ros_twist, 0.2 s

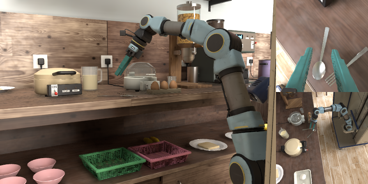R 297 -721 489, 42 -39 -82, -68 -73 0, 37. Camera 831 336 534, -51 -85 -11, -86 51 0

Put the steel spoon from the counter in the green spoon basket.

twist: {linear: {x: 0.000, y: 0.000, z: 0.000}, angular: {x: 0.00, y: 0.00, z: 0.00}}
gripper: {position: 0.037}
